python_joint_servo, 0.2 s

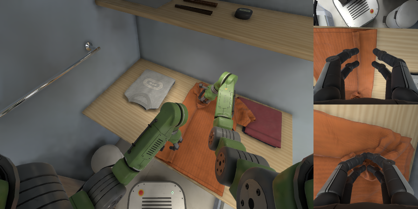R joints 17 33 3 68 159 110 150, 656 -309 50, 29 18 -94, 90 -37 21, 0, tips 18 -2 146, 18 7 148, -18 10 148, -18 -6 148. L joints -46 -33 85 63 116 153 41, 330 -57 131, 0 0 -100, 51 86 0, 32, tips 18 24 147, 18 -24 146, -18 -24 146, -18 24 146. Torso joints 698. Base. Head 0 54. Camera 106 -1 755, 58 0 -81, 0 -100 0
right.servo_j([0.301, 0.575, 0.053, 1.188, 2.781, 1.920, 2.612])
right.gripper.move(0.000)
right.move_thumb(0.018, -0.002, 0.146)
right.move_index(0.018, 0.007, 0.148)
right.move_middle(-0.018, 0.010, 0.148)
right.move_ring(-0.018, -0.006, 0.148)
left.servo_j([-0.795, -0.580, 1.480, 1.107, 2.019, 2.672, 0.710])
left.gripper.move(0.032)
left.move_thumb(0.018, 0.024, 0.147)
left.move_index(0.018, -0.024, 0.146)
left.move_middle(-0.018, -0.024, 0.146)
left.move_ring(-0.018, 0.024, 0.146)
torso.move(0.698)
base.move(0.000, 0.000, 0.000)
head.move(-0.001, 0.950)

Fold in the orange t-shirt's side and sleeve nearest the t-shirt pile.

right.servo_j([0.302, 0.577, 0.061, 1.211, 2.758, 1.966, 2.596])
right.move_thumb(0.018, 0.032, 0.121)
right.move_index(0.018, -0.041, 0.106)
right.move_middle(-0.018, -0.041, 0.105)
right.move_ring(-0.018, 0.044, 0.104)
left.servo_j([-0.795, -0.589, 1.513, 1.089, 2.002, 2.692, 0.694])
torso.move(0.691)
